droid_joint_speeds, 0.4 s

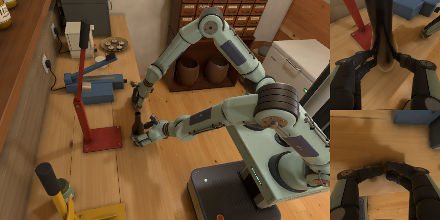R joints 1 40 -29 106 15 7 54, 648 -461 9, 40 -12 -91, -11 -99 9, 1, tips 0 -13 158, 15 7 160, -15 13 159. L joints -30 52 -3 107 7 -21 74, 662 -173 93, 57 -51 -64, -67 -75 0, 51, tips 0 38 177, 15 -38 178, -15 -33 178. Torso joints 497. Camera 756 436 909, -22 -65 -72, -97 23 9

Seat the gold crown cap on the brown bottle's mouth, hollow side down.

[-0.11, -0.06, -0.11, -0.04, -0.04, 0.15, -0.01, 0.79, 0.000, -0.034, 0.002, 0.000, 0.039, 0.000, 0.000, 0.036, 0.000, -0.06, -0.11, -0.03, -0.10, -0.01, 0.24, -0.07, 0.76, 0.000, 0.000, 0.000, 0.000, 0.000, 0.000, 0.000, 0.000, 0.000, 0.000]
